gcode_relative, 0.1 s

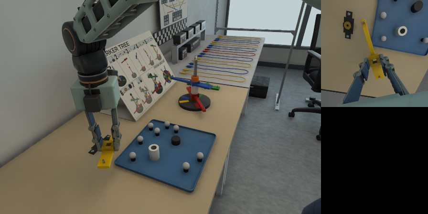R 590 221 118, 0 1 -100, -80 -60 -1, 32. Base. Camera 188 477 491, 54 -66 -51, -79 -61 -5

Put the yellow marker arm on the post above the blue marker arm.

G91 G1 X0.7 Y-27.4 Z10.9 A-0.2 B-0.1 C5.4 S20.8
